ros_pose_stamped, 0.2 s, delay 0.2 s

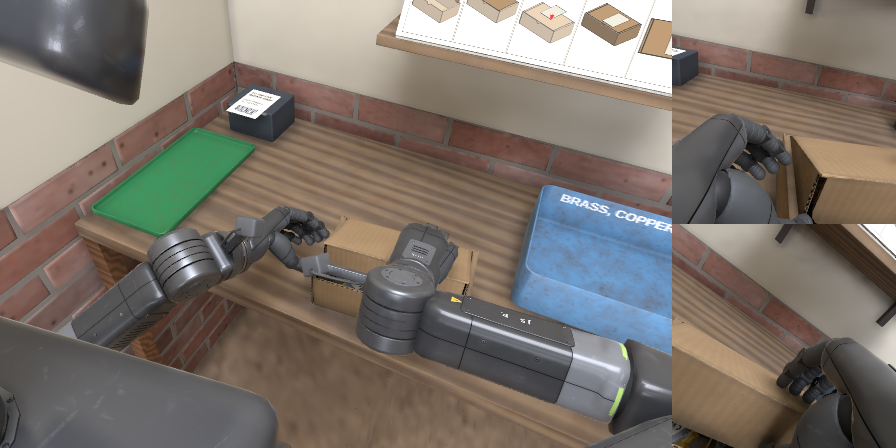R 470 -191 105, 44 -3 -90, 89 -14 44, 52, tips 14 14 124, 21 80 125, 4 82 126, -12 80 121, -28 81 109. L 479 -50 87, 31 -72 -63, -95 -25 -19, 48, tips 17 -15 124, 21 -79 126, 4 -79 125, -13 -79 122, -28 -81 109. Base. Camera -12 -194 614, 72 17 -68, 27 -96 4
right_pose: {position: {x: 0.4699, y: -0.1914, z: 0.1050}, orientation: {x: 0.738, y: 0.635, z: 0.163, w: 0.159}}
right_gripper: {position: 0.0517}
right_thumb: {thumb_x: 0.0141, thumb_y: 0.0142, thumb_z: 0.1242}
right_index: {index_x: 0.0211, index_y: 0.0800, index_z: 0.1255}
right_middle: {middle_x: 0.0040, middle_y: 0.0818, middle_z: 0.1257}
right_ring: {ring_x: -0.0123, ring_y: 0.0796, ring_z: 0.1211}
right_little: {little_x: -0.0277, little_y: 0.0815, little_z: 0.1092}
left_pose: {position: {x: 0.4793, y: -0.0497, z: 0.0868}, orientation: {x: 0.687, y: -0.583, z: 0.388, w: 0.192}}
left_gripper: {position: 0.0485}
left_thumb: {thumb_x: 0.0166, thumb_y: -0.0152, thumb_z: 0.1240}
left_index: {index_x: 0.0208, index_y: -0.0789, index_z: 0.1257}
left_middle: {middle_x: 0.0041, middle_y: -0.0786, middle_z: 0.1251}
left_ring: {ring_x: -0.0126, ring_y: -0.0793, ring_z: 0.1219}
left_little: {little_x: -0.0279, little_y: -0.0815, little_z: 0.1093}
base: {forward: 0.0000, left: 0.0000, turn_left: 0.000}

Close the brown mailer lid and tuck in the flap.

right_pose: {position: {x: 0.4667, y: -0.1885, z: 0.1012}, orientation: {x: 0.741, y: 0.638, z: 0.148, w: 0.148}}
right_gripper: {position: 0.0368}
right_thumb: {thumb_x: 0.0151, thumb_y: 0.0184, thumb_z: 0.1242}
right_index: {index_x: 0.0211, index_y: 0.0770, index_z: 0.1255}
right_middle: {middle_x: 0.0039, middle_y: 0.0726, middle_z: 0.1247}
right_ring: {ring_x: -0.0122, ring_y: 0.0789, ring_z: 0.1215}
right_little: {little_x: -0.0276, little_y: 0.0814, little_z: 0.1093}
left_pose: {position: {x: 0.4788, y: -0.0488, z: 0.0841}, orientation: {x: 0.687, y: -0.586, z: 0.385, w: 0.190}}
left_gripper: {position: 0.0544}
left_thumb: {thumb_x: 0.0057, thumb_y: -0.0092, thumb_z: 0.1240}
left_index: {index_x: 0.0207, index_y: -0.0791, index_z: 0.1257}
left_middle: {middle_x: 0.0043, middle_y: -0.0793, middle_z: 0.1258}
left_ring: {ring_x: -0.0126, ring_y: -0.0795, ring_z: 0.1219}
left_little: {little_x: -0.0279, little_y: -0.0817, little_z: 0.1093}
base: {forward: -0.0001, left: 0.0001, turn_left: 0.000}
